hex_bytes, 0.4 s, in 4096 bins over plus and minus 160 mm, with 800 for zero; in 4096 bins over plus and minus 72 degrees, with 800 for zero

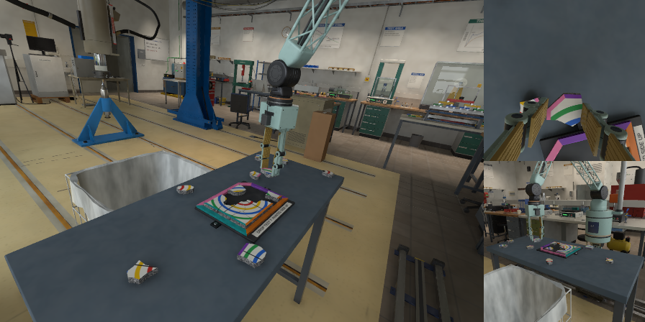R 143 333 795, 1 100 1, 51 0 -86, 58. Camera 1258, 4 37 93, 100 -9 0

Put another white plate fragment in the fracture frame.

3B18B5853800804693B94
